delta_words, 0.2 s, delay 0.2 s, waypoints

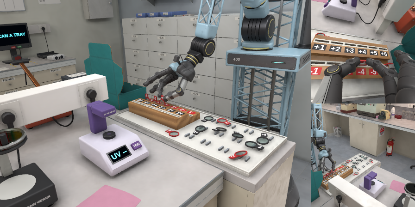R 19 339 1009, -66 65 -37, -64 -21 74, 13, tips 0 -19 176, 30 95 176, 0 17 178, -30 95 176. Camera 430, -2 35 94, 100 5 0

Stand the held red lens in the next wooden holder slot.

R down 4 tipaway 0 close 13t500506498i500500500m500489496r500500500
